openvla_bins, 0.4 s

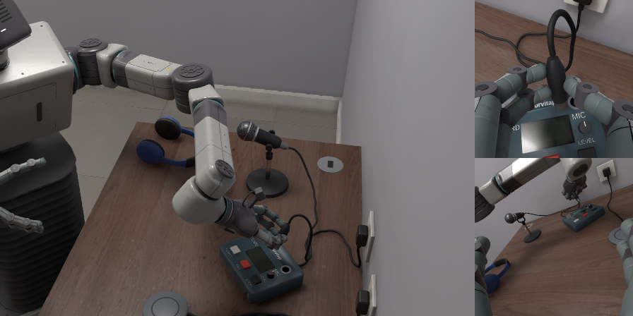R -419 76 1271, 98 -2 18, 11 88 -47, 126, tips 0 -75 146, 12 74 147, -12 74 147. L 93 165 1353, 75 34 56, 26 63 -73, 12, tips 0 18 144, 12 -14 145, -12 -9 146. Camera 1088, 3 -79 -61

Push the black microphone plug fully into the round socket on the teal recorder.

128 128 128 128 128 128 255 128 128 128 128 128 128 128 128 128 135 156 121 155 161 108 0 128 128 128 128 128 128 128 128 128
